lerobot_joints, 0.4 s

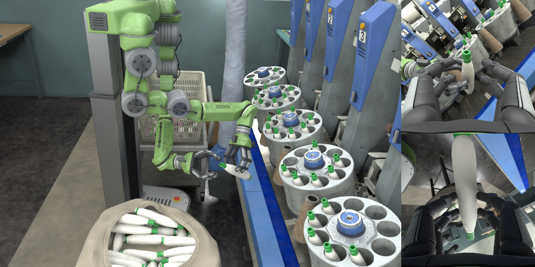R joints -22 -11 80 17 15 -133 109, 466 -189 750, -9 -61 -78, 76 -55 34, 32, tips 19 -26 146, 18 22 144, -18 24 146, -18 -24 145. L joints -80 -2 30 36 43 88 -42, 382 -219 773, 95 -24 18, -3 -68 -73, 49, tips 19 32 146, 18 -33 147, -18 -32 147, -18 33 146. Torso joints 610. Base. Camera 464 -1323 1566, -12 86 -50, 99 15 3
{"right_j1.pos": -21.7, "right_j2.pos": -11.1, "right_j3.pos": 80.1, "right_j4.pos": 17.2, "right_j5.pos": 15.4, "right_j6.pos": -133.0, "right_j7.pos": 109.4, "right_grip.pos": 25, "right_thumb_x.pos": 18.5, "right_thumb_y.pos": -25.8, "right_thumb_z.pos": 145.5, "right_index_x.pos": 18.4, "right_index_y.pos": 22.0, "right_index_z.pos": 144.4, "right_middle_x.pos": -18.4, "right_middle_y.pos": 24.2, "right_middle_z.pos": 145.6, "right_ring_x.pos": -18.4, "right_ring_y.pos": -24.1, "right_ring_z.pos": 145.4, "left_j1.pos": -80.1, "left_j2.pos": -2.0, "left_j3.pos": 29.7, "left_j4.pos": 35.7, "left_j5.pos": 43.3, "left_j6.pos": 88.0, "left_j7.pos": -41.9, "left_grip.pos": 39, "left_thumb_x.pos": 18.6, "left_thumb_y.pos": 32.2, "left_thumb_z.pos": 146.2, "left_index_x.pos": 18.4, "left_index_y.pos": -33.1, "left_index_z.pos": 146.5, "left_middle_x.pos": -18.4, "left_middle_y.pos": -32.4, "left_middle_z.pos": 146.7, "left_ring_x.pos": -18.4, "left_ring_y.pos": 32.9, "left_ring_z.pos": 146.4, "t1.pos": 609.7, "forward.pos": 0.0, "left.pos": 0.0, "turn_left.pos": 0.0}

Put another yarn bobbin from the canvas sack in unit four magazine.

{"right_j1.pos": -21.7, "right_j2.pos": -11.2, "right_j3.pos": 80.0, "right_j4.pos": 17.4, "right_j5.pos": 15.2, "right_j6.pos": -132.7, "right_j7.pos": 109.2, "right_grip.pos": 14, "right_thumb_x.pos": 18.5, "right_thumb_y.pos": -11.6, "right_thumb_z.pos": 140.5, "right_index_x.pos": 18.4, "right_index_y.pos": 2.3, "right_index_z.pos": 136.6, "right_middle_x.pos": -18.4, "right_middle_y.pos": 4.3, "right_middle_z.pos": 138.5, "right_ring_x.pos": -18.4, "right_ring_y.pos": -5.8, "right_ring_z.pos": 139.9, "left_j1.pos": -75.2, "left_j2.pos": 0.4, "left_j3.pos": 29.8, "left_j4.pos": 35.4, "left_j5.pos": 46.1, "left_j6.pos": 82.2, "left_j7.pos": -36.9, "left_grip.pos": 13, "left_thumb_x.pos": 18.6, "left_thumb_y.pos": 17.7, "left_thumb_z.pos": 146.2, "left_index_x.pos": 18.4, "left_index_y.pos": -16.9, "left_index_z.pos": 146.5, "left_middle_x.pos": -18.4, "left_middle_y.pos": -16.2, "left_middle_z.pos": 146.7, "left_ring_x.pos": -18.4, "left_ring_y.pos": 16.7, "left_ring_z.pos": 146.4, "t1.pos": 609.7, "forward.pos": 0.0, "left.pos": -0.1, "turn_left.pos": 0.0}
